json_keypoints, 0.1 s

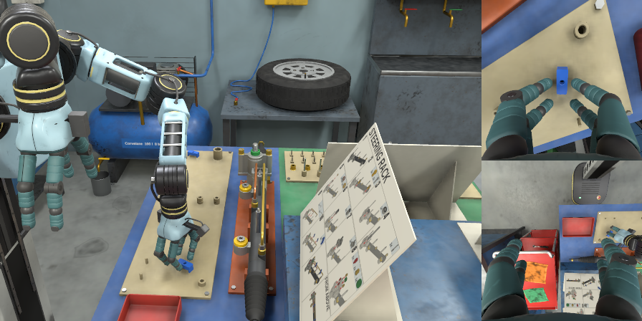R 308 -362 411, 0 0 -100, 0 100 0, 112, tips 19 -66 131, 19 66 131, -19 66 131, -19 -66 131. L 390 -41 24, 0 0 -100, -47 -88 0, 26, tips 19 21 131, 19 -21 131, -19 -21 131, -19 21 131. Base. Camera 594 -893 757, -5 88 -47, 100 6 0
{"right": {"points": [308.6, -362.6, 530.8, 308.4, -428.1, 410.6, 308.4, -296.4, 410.9], "thumb": [18.6, -65.8, 131.2], "index": [18.6, 65.7, 131.2], "middle": [-18.6, 65.7, 131.2], "ring": [-18.6, -65.7, 131.2]}, "left": {"points": [389.4, -40.3, 144.1, 378.7, -60.9, 24.1, 400.5, -20.2, 24.1], "thumb": [18.6, 21.1, 131.0], "index": [18.6, -21.3, 130.9], "middle": [-18.6, -21.2, 131.3], "ring": [-18.6, 21.2, 131.2]}, "base": [0.0, 0.0, 0.000]}

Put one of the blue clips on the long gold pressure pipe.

{"right": {"points": [308.5, -362.5, 530.8, 308.3, -428.2, 410.7, 308.3, -296.5, 410.9]}, "left": {"points": [389.0, -40.6, 140.0, 378.5, -61.1, 20.0, 400.5, -21.0, 19.9], "thumb": [18.6, 20.7, 130.9], "index": [18.6, -21.5, 130.8], "middle": [-18.6, -21.3, 131.2], "ring": [-18.6, 21.4, 131.1]}}
